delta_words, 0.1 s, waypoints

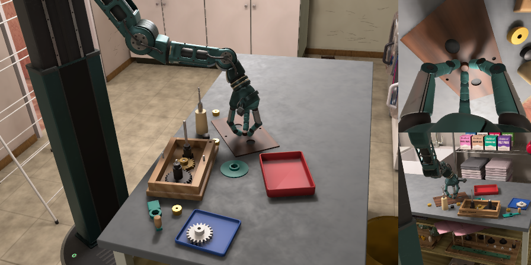R 98 726 1180, 0 100 0, -74 0 68, 21, tips 0 -19 152, 16 9 152, -16 9 152. Base. Camera 747, -4 52 85, 100 7 0

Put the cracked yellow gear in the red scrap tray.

R up 1 away 1 tipaway 0 open 14t500493501i507504500m494504500 B500500500
